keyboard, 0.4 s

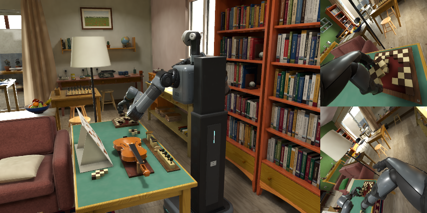R 139 199 2169, -79 33 -51, -43 30 85, 96, tips 17 -13 122, 29 106 123, 6 107 125, -18 107 121. L -301 557 1980, 0 100 0, 84 0 -55, 57, tips 17 -8 124, 27 -82 125, 6 -82 125, -13 -42 57. Camera 661, -1 25 97, 100 2 0

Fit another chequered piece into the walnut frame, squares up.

L> d6 f10 w49 k1 q32 x15
